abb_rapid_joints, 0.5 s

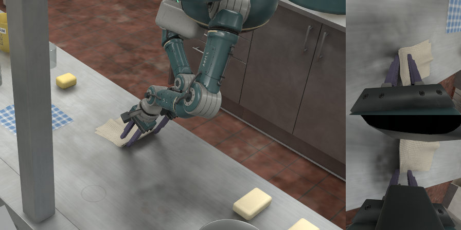R joints 35 -15 -123 66 -153 85 -111, 172 11 24, 36 -25 -90, 62 -65 43, 22. L joints 11 35 -68 95 8 -46 -65, 256 93 25, 36 -24 -90, 62 -66 43, 22. Torso joints 829. Camera 226 1473 1077, -6 -82 -56, -100 1 9
T_ROB_R: MoveAbsJ [35.0,-14.9,-123.5,66.2,-153.2,84.9,-110.9], vmax, fine, tool0;
T_ROB_R: g_MoveTo 22.0;
T_ROB_L: MoveAbsJ [10.8,34.8,-68.2,95.5,8.2,-46.0,-65.3], vmax, fine, tool0;
T_ROB_L: g_MoveTo 22.3;
Set_torso [829.1];

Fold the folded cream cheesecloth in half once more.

T_ROB_R: MoveAbsJ [39.7,-9.6,-118.2,82.0,-151.1,90.4,-110.0], vmax, fine, tool0;
T_ROB_L: MoveAbsJ [14.0,37.8,-68.1,105.8,14.4,-58.8,-66.6], vmax, fine, tool0;
